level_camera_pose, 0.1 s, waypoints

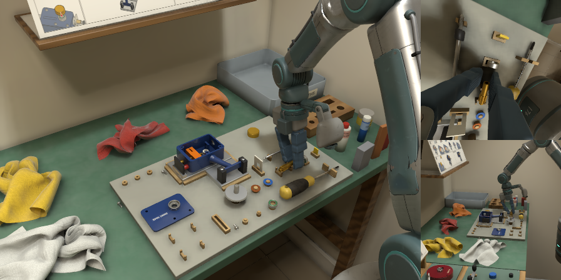R 231 664 779, 14 97 -21, 55 -26 -80, 18. Base. Camera 695, 0 60 80, 100 0 0
R558666445514597479555474420018 B500500500

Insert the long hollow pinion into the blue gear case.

R558666444514597479555475421018 B499500500
